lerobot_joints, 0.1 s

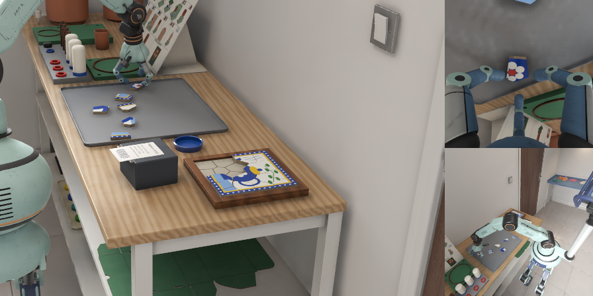R joints 57 40 82 22 41 -97, 346 -515 25, 18 -11 -98, 88 46 11, 52, tips 0 -34 136, 29 17 136, -30 17 135. Torso joints 144. Base. Camera -1803 6 813, 85 -33 -42, -34 -94 4
{"j1.pos": 56.5, "j2.pos": 40.4, "j3.pos": 82.2, "j4.pos": 22.4, "j5.pos": 41.5, "j6.pos": -97.3, "grip.pos": 37, "thumb_x.pos": 0.0, "thumb_y.pos": -34.2, "thumb_z.pos": 135.9, "index_x.pos": 29.5, "index_y.pos": 17.1, "index_z.pos": 135.5, "middle_x.pos": -29.8, "middle_y.pos": 17.4, "middle_z.pos": 135.3, "t1.pos": 144.1, "forward.pos": 0.0, "left.pos": 0.0, "turn_left.pos": 0.0}

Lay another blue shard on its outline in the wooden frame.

{"j1.pos": 56.7, "j2.pos": 40.5, "j3.pos": 82.3, "j4.pos": 22.6, "j5.pos": 41.3, "j6.pos": -97.6, "grip.pos": 36, "thumb_x.pos": 0.0, "thumb_y.pos": -32.2, "thumb_z.pos": 133.9, "index_x.pos": 29.2, "index_y.pos": 17.1, "index_z.pos": 135.3, "middle_x.pos": -28.8, "middle_y.pos": 16.4, "middle_z.pos": 135.3, "t1.pos": 144.1, "forward.pos": -0.2, "left.pos": 0.0, "turn_left.pos": 0.0}
